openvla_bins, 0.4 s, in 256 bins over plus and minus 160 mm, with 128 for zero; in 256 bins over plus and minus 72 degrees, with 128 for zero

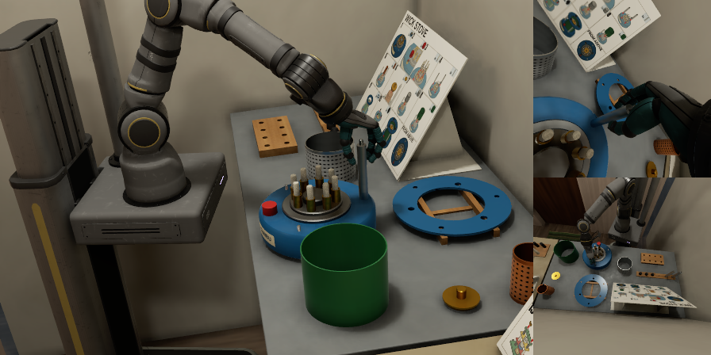R 181 -38 1297, 10 89 45, 94 -23 26, 23, tips 13 21 104, 20 57 106, 5 57 105. Base. Camera 734, -10 -88 -46

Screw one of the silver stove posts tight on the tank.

128 128 128 123 78 102 46 128 131 128 128 123 128 128 125 128 128 128 128
